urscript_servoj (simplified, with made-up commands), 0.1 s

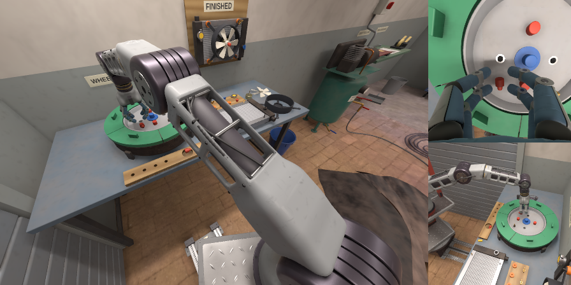R joints -38 61 42 -1 71 102, 921 487 135, 10 6 -99, 45 -90 -1, 28, tips 18 -22 146, 18 22 145, -18 22 145, -18 -22 145. Torso joints 379. Base. Camera 303 181 551, 69 -8 -72, -11 -99 0
servoj([-0.6654, 1.0650, 0.7308, -0.0178, 1.2319, 1.7801])
rq_move(199)
set_thumb([0.018, -0.022, 0.146])
set_index([0.018, 0.022, 0.145])
set_middle([-0.018, 0.022, 0.145])
set_ring([-0.018, -0.022, 0.145])
set_torso([0.379])
set_base([0.000, 0.000, 0.0000])

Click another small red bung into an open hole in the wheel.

servoj([-0.6649, 1.0795, 0.7432, -0.0158, 1.2046, 1.7620])
rq_move(187)
set_thumb([0.018, -0.025, 0.147])
set_index([0.018, 0.026, 0.147])
set_middle([-0.018, 0.025, 0.146])
set_ring([-0.018, -0.025, 0.146])
set_base([0.000, 0.000, -0.0006])
